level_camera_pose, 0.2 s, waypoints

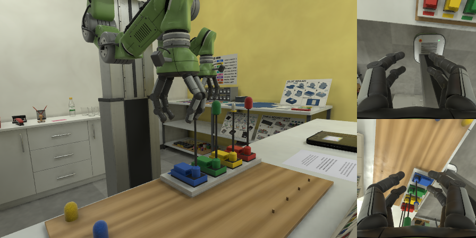R 0 72 479, 1 100 1, -89 0 45, 48, tips 18 -32 147, 18 32 147, -18 31 147, -18 -32 147. L 125 64 931, 0 100 0, -72 0 -70, 49, tips 18 33 147, 18 -32 147, -18 -32 147, -18 32 147. Base. Camera 1057, -1 17 99, 100 3 0
R500518370501600501411500545048t500500500i500500500m500500500r500500500 L531516483500600500428500430049t500500500i500500500m500500500r500500500 B500500500

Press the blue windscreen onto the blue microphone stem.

R488531360500600500411500545048t500499500 L531516483500600500428500430050t500500501
